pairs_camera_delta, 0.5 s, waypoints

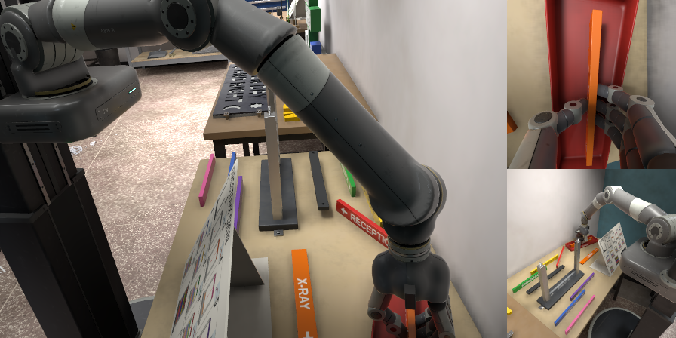R 270 276 672, 20 87 44, 93 -3 -36, 7, tips 0 -16 175, 30 14 178, 0 14 178, -30 14 177. Base. Camera 623, -9 -87 -48

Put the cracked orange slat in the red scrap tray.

position x=+0 y=+1 z=+1 rotation rx=+0.0 ry=+0.0 rz=-0.1 grip=+9 thumb thumb_x=+0 thumb_y=-4 thumb_z=+0 index index_x=+0 index_y=+4 index_z=+0 middle middle_x=+0 middle_y=+4 middle_z=+0 ring ring_x=+0 ring_y=+5 ring_z=+0 | base forward=+0 left=+0 turn_left=+0.0
